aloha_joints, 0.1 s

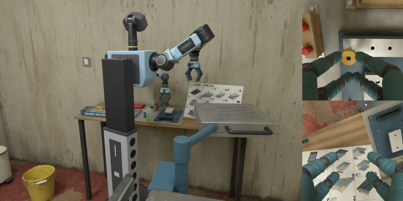R joints -17 126 21 122 -60 73 129, 394 -287 1191, 0 0 -100, 0 100 0, 45, tips 19 -31 131, 19 30 131, -19 30 131, -19 -30 131. L joints 78 13 -103 73 -97 72 -7, 495 28 952, 0 1 -100, 34 -94 -1, 17, tips 19 11 130, 19 -23 131, -19 -6 129, -19 6 129. Torso joints 845. Base. Camera -1045 -942 1426, 78 57 -25, 58 -81 -2
[1.366, 0.224, -1.800, 1.278, -1.694, 1.261, -0.125, 0.16, 0.019, 0.011, 0.130, 0.019, -0.023, 0.131, -0.019, -0.006, 0.129, -0.019, 0.006, 0.129, -0.294, 2.200, 0.363, 2.123, -1.047, 1.270, 2.252, 0.40, 0.019, -0.031, 0.131, 0.019, 0.030, 0.131, -0.019, 0.030, 0.131, -0.019, -0.030, 0.131, 0.845, 0.000, 0.000, 0.000]

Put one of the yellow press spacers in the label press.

[1.358, 0.218, -1.804, 1.266, -1.699, 1.253, -0.127, 0.02, 0.019, 0.006, 0.129, 0.019, -0.013, 0.128, -0.019, -0.002, 0.127, -0.019, 0.003, 0.128, -0.294, 2.199, 0.363, 2.123, -1.047, 1.269, 2.252, 0.40, 0.019, -0.030, 0.131, 0.019, 0.031, 0.131, -0.019, 0.031, 0.131, -0.019, -0.031, 0.131, 0.845, 0.000, 0.000, 0.000]
